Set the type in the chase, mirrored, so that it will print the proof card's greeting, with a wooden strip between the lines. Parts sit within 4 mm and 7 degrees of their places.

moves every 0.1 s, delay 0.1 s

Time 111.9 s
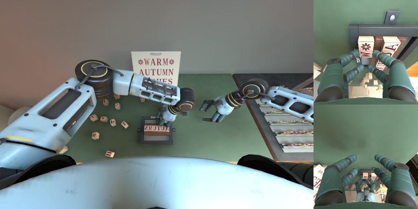C561 R564624305461592498506500400039t519473631i519527631m481528631r481472631e627551246 L506635303460592500500500400025t519521631i519480631m481489628r481512629e455560304 E500560

Lt500497499i500504499
Lt501500500i500501500
Lt500502500i500498500m500498500r500502500
Lt500504500i500496500m500496500r500504500
hold
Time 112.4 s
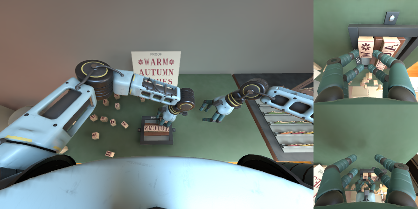C561 R564624305461592498506500400039t519473631i519527631m481528631r481472631e627551246 L506635303460592500500500400027t519522631i519478632m481489628r481512629e455560304 E500560

Li500498500
hold
hold
L499497499
L499493500
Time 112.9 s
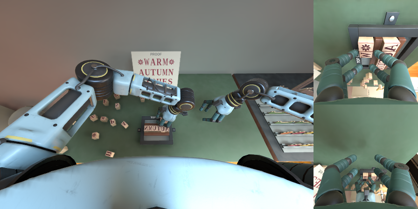C561 R564624305461592498506500400039t519473631i519527631m481528631r481472631e627551246 L506635303460592500500500400033t519525631i519475632m481485628r481516629e455560304 E500560

L499486500t500499500m500496501r500504501
L498479500i500501500m500494502r500506502
L491477497500496501500t500502500i500497499m500489502r500510502
L479479492500489501500t500503500r500509501
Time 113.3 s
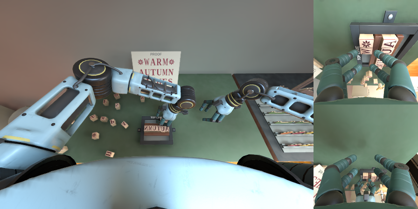C561 R564624305461592498506500400039t519473631i519527631m481528631r481472631e627551246 L506631303460592500500500400033t519525631i519475632m481482629r481518630e454558304 E500560

L463485486500482500500m500493501
L448490481500474500500i500498500
L437494478499468500500
L430497476499464500500
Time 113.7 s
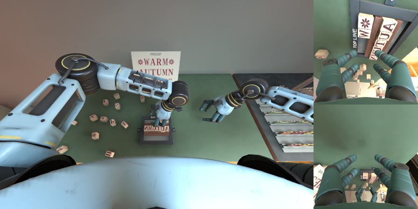C561 R564624305461592498506500400039t519473631i519527631m481528631r481472631e627551246 L496626299461592494518501402038t519527631i519473631m481474631r481527631e443556306 E500560

L427498474499463501500m500499500e420497483
L425499473499462501500
L425499473499461501500
L425500473499460501500
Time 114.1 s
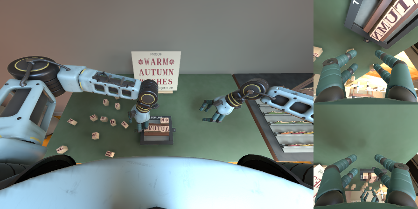C561 R564624305461592498506500400039t519473631i519527631m481528631r481472631e627551245 L472625291468592478556500417039t519528631i519472631m481473631r481527631e416555301 E500560

L425500473499460501500
L424500472499460501500
L424500473500460501500
L425500473500460501500
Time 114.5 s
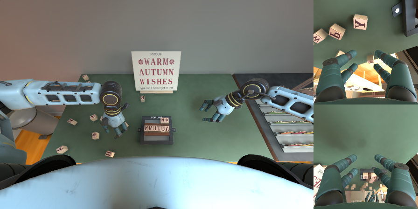C561 R564624305461592498506500400039t519473631i519527631m481528631r481472631e627551245 L447624283481592466587500451039t519528631i519472631m481473631r481527631e387554280 E500560

L425500474500460501500
L424500474499460501500
L423500475499460501500e498495396
L423501475499460501500e508496409
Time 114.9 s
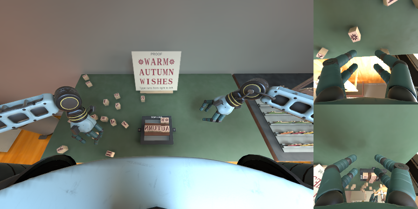C561 R564624305461592498506500400039t519473631i519527631m481528631r481472631e628552246 L423624275500592461600499496039t519528631i519472631m481473631r481527631e373552243 E500560

L426502475500461501500e516500425
L429504477500463501500
L437508480500468501500
L448513483500474501500
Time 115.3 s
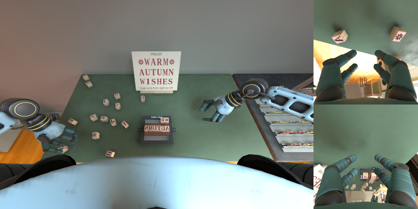C560 R564624305461592498506500400039t519473631i519527631m481528631r481472631e627552246 L398625268517592465591499541039t519528631i519472631m481473631r481527631e376551216 E500560

L463513488500482501500
L480509493500489501500
hold
hold
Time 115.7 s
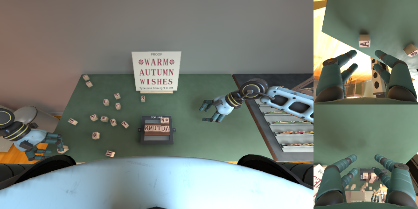C561 R564624305461592498506500400039t519473631i519527631m481528631r481472631e628552246 L384629264526592470578499563039t519528631i519472631m481473631r481527631e379551210 E500560

L499500499500500501500
hold
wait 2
L502508499
L503516499500501500500e498504505
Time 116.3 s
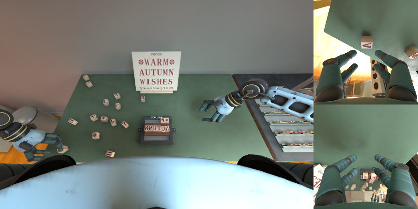C561 R564624305461592498506500400039t519473631i519527631m481528631r481472631e627552246 L384629264525592470577500564039t519528631i519472631m481473631r481527631e379551210 E500560

L503520499
L502517500
L501512500
L500507499t500495500i500505500m500504500r500496500
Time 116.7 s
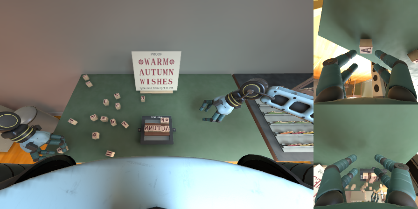C561 R564624305461592498506500400039t519473631i519527631m481528631r481472631e628552246 L384635264525592470578500563039t519528631i519472631m481473631r481527631e378552212 E500560

L500503499
Lt500495500i500505500m500504500
Lt500495500i500505500m500504500r500496500
Lt500496500i500505500m500504500r500496500
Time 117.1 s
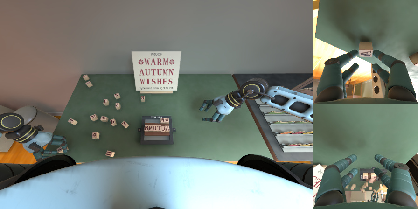C561 R564624305461592498506500400039t519473631i519527631m481528631r481472631e627552246 L384637264525592470578500563029t519523631i519477631m481476631r481524631e378552212 E500560

Lt500499500i500501500m500504500
Lt500499499i500502499m500501500r500500501
Lt500495499i500507498m500505499r500496499
L500498499t500494498i500510497m500506498r500494498
L500492499t500494499m500506498r500493498
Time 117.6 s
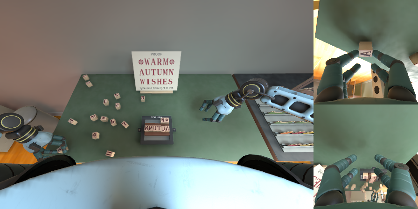C561 R564624305461592498506500400039t519473631i519527631m481528631r481472631e628552246 L384637264525592470578500563026t519521631i519478631m481481630r481520631e378552212 E500560

L500484499t500494499m500505499
L501475499
L503468500500501500500m500501500
L515468503499508500500e502500495
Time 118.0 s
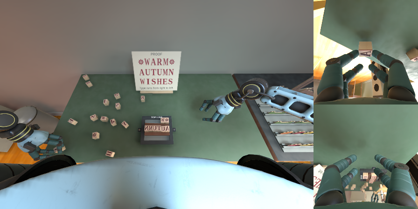C561 R564624305461592498506500400039t519473631i519527631m481528631r481472631e628552246 L384631264525592470578500563025t519520631i519478631m481487629r481514629e378551211 E500560

L530472508499517500500
L549479514499527500500
L563486519500535500500
L572492522500540500500
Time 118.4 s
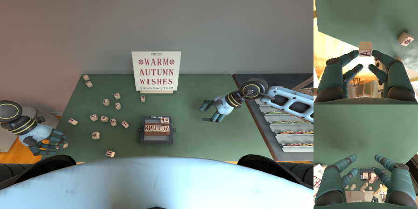C560 R564624305461592498506500400039t519473631i519527631m481528631r481472631e628552246 L395622267517592465589500545025t519520631i519478631m481486629r481514629e378551212 E500560

L577496524500543499500
L579499524500544499500
L580500525500544499500
L580500525500544499500e523503619
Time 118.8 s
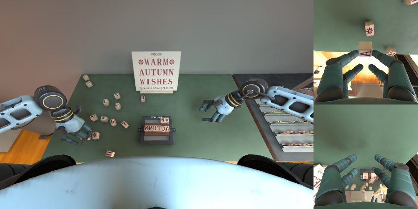C561 R564624305461592498506500400039t519473631i519527631m481528631r481472631e627552246 L420621275497592461600501496025t519520631i519478631m481486629r481514629e373551236 E500560

L580500526500544499500
L579499526500544499500
L580499526500544499500
L580500526500543498500
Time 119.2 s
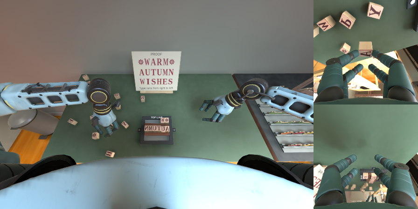C561 R564624305461592498506500400039t519473631i519527631m481528631r481472631e627551246 L446621284478592467585501447025t519520631i519478631m481486629r481514629e384552276 E500560

L580500526500543498500
L579500526500543498500e590502549
L578500526500542498500e591499536
L574502525501540499500
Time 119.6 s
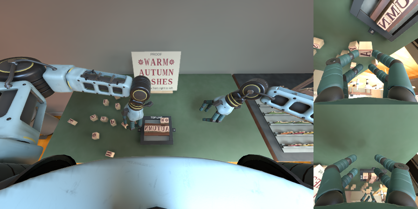C561 R564625305461592498506500400039t519473631i519527631m481528631r481472631e627552246 L472621294465592480549500413025t519520631i519478631m481486629r481514629e413554300 E500560

L569506524501537499500
L557510520501531499500
L544514515501524498500
L526512509501515498500
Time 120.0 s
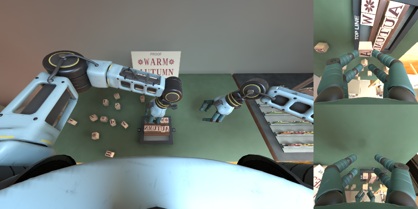C561 R564624305461592498506500400039t519473631i519527631m481528631r481472631e627551245 L494623302460591496510500400025t519520631i519478631m481486629r481514629e439554306 E500560

hold
hold
hold
L500500500
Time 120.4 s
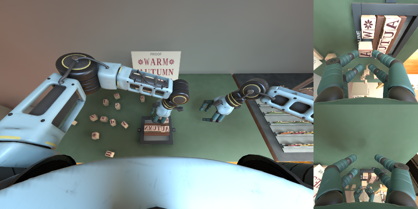C561 R564624305461592498506500400039t519473631i519527631m481528631r481472631e627551246 L499625304461592500500500400025t519520631i519478631m481486629r481514629e446556306 E500560

hold
hold
L499506497499500500500
L498512496
L498516496
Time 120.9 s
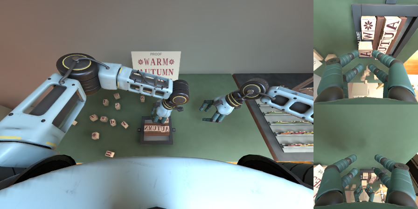C561 R564624305461592498506500400039t519473631i519527631m481528631r481472631e627551246 L499626304461592500500500400025t519520631i519478631m481486629r481514629e446556306 E500560

L499515497
L500510497
L500505497
L499502497
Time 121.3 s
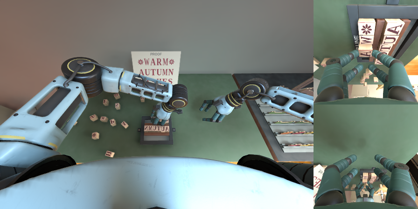C561 R564624305461592498506500400039t519473631i519527631m481528631r481472631e627551246 L499631303461592499500499400025t519520631i519478631m481486629r481514629e447559305 E500560

L499502497
L499505498
L500507498
L501508499
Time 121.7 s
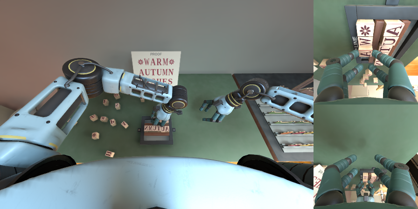C561 R564624305461592498506500400039t519473631i519527631m481528631r481472631e627551246 L499632302461592499500499400025t519520631i519478631m481486629r481514629e447559305 E500560

L501506500
L501505500
L500503500
hold
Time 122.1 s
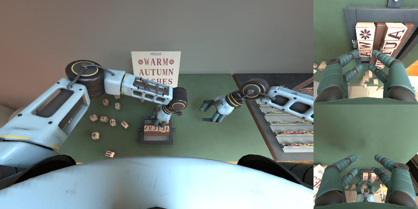C561 R564624305461592498506500400039t519473631i519527631m481528631r481472631e627551246 L499635303461592499500499400025t519520631i519478631m481486629r481514629e448561305 E500560

hold
L500500499
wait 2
Lt500497499i500505499
Lt501500500i500501500
Lt500502500i500498500m500498500r500502500
Lt500504500i500496500m500496500r500504500
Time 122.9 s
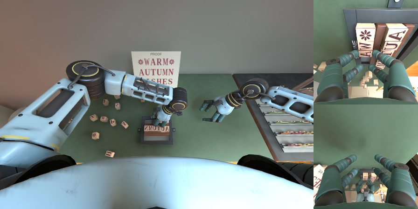C561 R564624305461592498506500400039t519473631i519527631m481528631r481472631e627551246 L500635303461592499500499400027t519521631i519478631m481486629r481514629e448561305 E500560

hold
Li500498500
Li500502500
Lt500501500i500502500
L499497499
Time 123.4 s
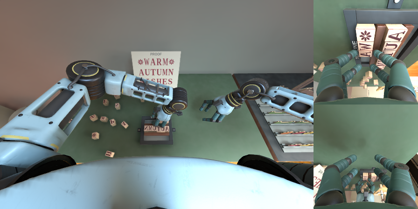C561 R564624305461592498506500400039t519473631i519527631m481528631r481472631e627551246 L500635303461592499500499400033t519524631i519475631m481483629r481518629e448561305 E500560

L499493500
L499486500m500497501r500502501
L499479500t500499500m500496501r500504501e499487502
L492477503500502500500t500503500i500496500m500491502r500509502
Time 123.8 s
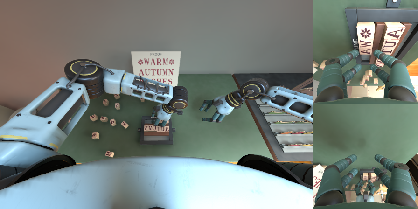C561 R564624305461592498506500400039t519473631i519527631m481528631r481472631e627551246 L500632303461592499500499400032t519525631i519476631m481482629r481518629e448560305 E500560

L479480510500505500500
L463485521500508500500m500494501
L448490530500511500500r500503500
L437493536500513501500m500498500r500502500
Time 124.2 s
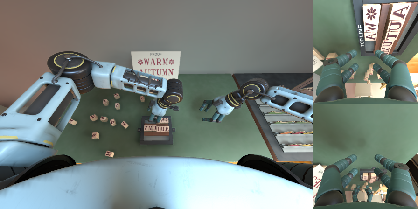C561 R564624305461592498506500400039t519473631i519527631m481528631r481472631e627551246 L492626308461592502494499400038t519527631i519473631m481474631r481526631e441555306 E500560

L430496539500514501500e441483491
L427498540500515501500
L427499541500516500500
L426499542500516500500
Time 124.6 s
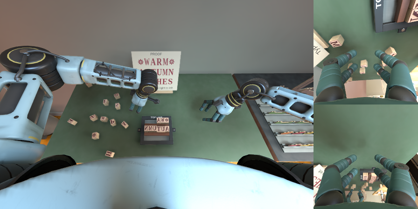C561 R564624305461592498506500400039t519473631i519527631m481528631r481472631e627551245 L469625321462592508477499403039t519528631i519472631m481473631r481527631e422550304 E500560

L425500542501516501500e450490474
L425499542501516501500
L426499542501516501500
L426499543501516501500
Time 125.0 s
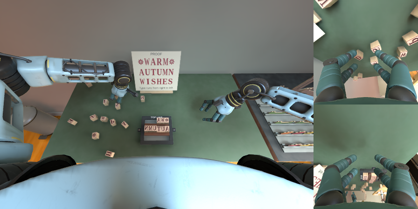C561 R564624305461592498506500400039t519473631i519527631m481528631r481472631e627551245 L445625336465592515459499409039t519528631i519472631m481473631r481527631e403546295 E500560

L425500543501516501500
L425500543501516501500e477500478
L425500542501516500500e483500483
L425499542501516500500
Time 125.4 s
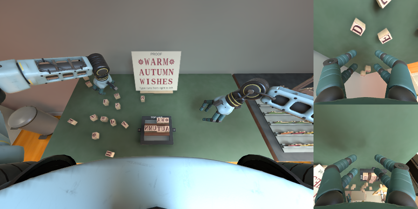C561 R564624305461592498506500400039t519473631i519527631m481528631r481472631e627552245 L420625351468592521443499418039t519528631i519472631m481473631r481527631e392546286 E500560

L425499542501516500500
L427500542501516501500
L431503540501515501500
L439507535502513501500
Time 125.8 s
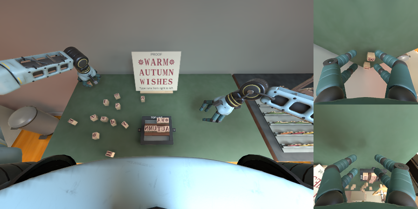C561 R564624305461592498506500400039t519473631i519527631m481528631r481472631e627552246 L396625366473593526429499430039t519528631i519472631m481473631r481527631e389548282 E500560

L450512528502511501500
L466512519502508501500
L481508510
hold
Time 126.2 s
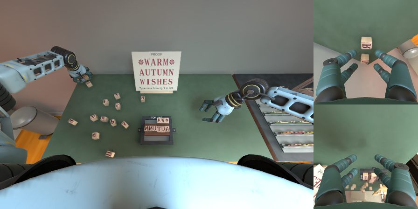C561 R564624305461592498506500400039t519473631i519527631m481528631r481472631e628552245 L380629375476592530421500439039t519528631i519472631m481473631r481527631e392553285 E500560

hold
hold
hold
L502508499
L503516499
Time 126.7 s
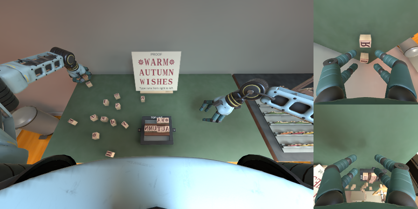C561 R564624305461592498506500400039t519473631i519527631m481528631r481472631e627552245 L379630376476592531420500440039t519528631i519472631m481473631r481527631e393554286 E500560

L503519498
L502517498e506506505
L501511499
L500506499t500494500i500505500m500505500r500495500
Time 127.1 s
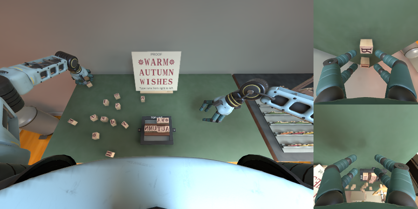C561 R564624305461592498506500400039t519473631i519527631m481528631r481472631e627552245 L380635376476592531420500440039t519528631i519472631m481473631r481527631e394556287 E500560

L500502499
Li500505500m500505500
Lt500495500i500505500m500505500r500495500
Li500505500m500505500r500495500
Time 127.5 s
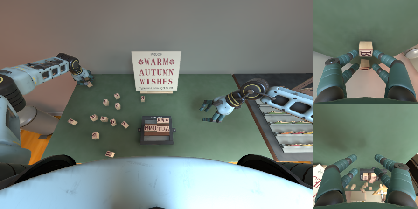C561 R564624305461592498506500400039t519473631i519527631m481528631r481472631e627551245 L380637376476592531420500440029t519522631i519477631m481477631r481523631e395556288 E500560

Lt500497499i500504499m500503499r500497499
Lt500495498i500509497m500507498r500494498
hold
L500498499t500493498i500510497m500506498r500494498
